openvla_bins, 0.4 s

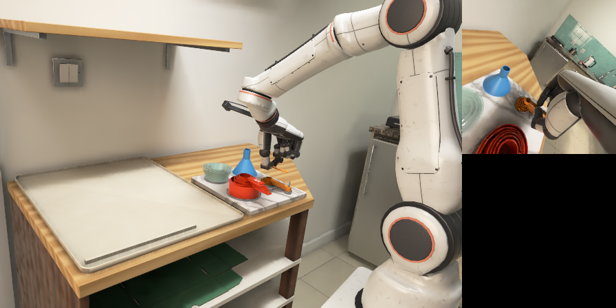R 131 44 1110, -2 93 38, 65 -27 71, 0, tips 25 53 154, 26 79 157, 9 63 94, -14 60 84, -31 57 76. Base. Camera 1328, 9 -95 -30

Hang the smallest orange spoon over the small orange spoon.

140 140 143 127 127 128 0 128 128 128 128 128 128 128 128 128 128 128 128 128 128 128 128 128 128
